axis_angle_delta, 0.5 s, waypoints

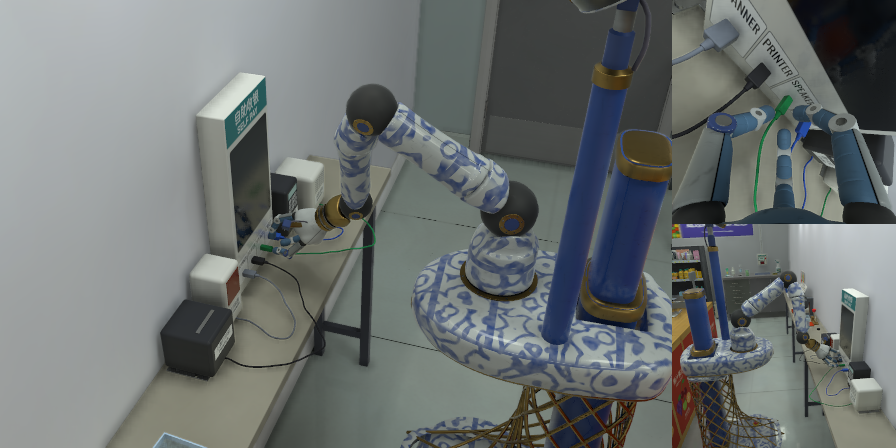R 582 -113 856, 77 -8 -64, 16 -93 32, 26, tips 0 -21 146, 18 10 146, -18 11 146. Base. Camera 64 1328 1977, 21 -79 -57, -97 -26 0

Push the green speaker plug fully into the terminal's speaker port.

position: -2.6 0.2 6.6; gripper: 4.0; thumb: 0.0 -0.6 0.0; index: 0.6 0.3 0.0; middle: -0.5 0.3 0.0
base: 0.0 0.0 0.0
